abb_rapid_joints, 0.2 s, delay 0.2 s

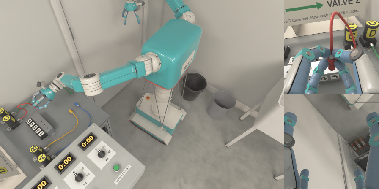R joints 120 42 -74 94 120 -96 -10, 393 -53 274, 0 0 -100, 0 100 0, 126, tips 0 -73 123, 72 0 123, 0 72 123, -72 0 123. L joints 71 92 -94 86 -154 79 66, 451 781 123, 15 95 -26, 79 4 61, 11, tips 0 10 122, 11 0 122, 0 -15 123, -15 0 123. Torso joints 341. Base. Camera -315 883 982, 30 -49 -82, -82 -56 4
T_ROB_R: MoveAbsJ [119.6,42.0,-74.4,94.2,120.5,-95.9,-9.8], vmax, fine, tool0;
T_ROB_R: g_MoveTo 126.1;
T_ROB_R: Set_thumb [0.0,-72.6,123.2];
T_ROB_R: Set_index [72.4,0.0,123.3];
T_ROB_R: Set_middle [0.0,72.4,123.3];
T_ROB_R: Set_ring [-72.4,0.0,123.3];
T_ROB_L: MoveAbsJ [71.0,91.8,-93.8,85.7,-154.2,79.2,66.4], vmax, fine, tool0;
T_ROB_L: g_MoveTo 11.4;
T_ROB_L: Set_thumb [0.0,9.8,122.0];
T_ROB_L: Set_index [10.9,0.0,122.1];
T_ROB_L: Set_middle [0.0,-15.0,122.7];
T_ROB_L: Set_ring [-14.6,0.0,122.6];
Set_torso [341.3];
Set_base [0.0,0.0,0.0];

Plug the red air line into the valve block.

T_ROB_L: MoveAbsJ [66.3,84.2,-94.3,72.9,-157.6,79.5,76.2], vmax, fine, tool0;
T_ROB_L: g_MoveTo 0.0;
T_ROB_L: Set_thumb [0.0,-9.9,108.7];
T_ROB_L: Set_index [-17.0,0.0,100.9];
T_ROB_L: Set_middle [0.0,15.4,101.2];
T_ROB_L: Set_ring [15.2,0.0,101.3];
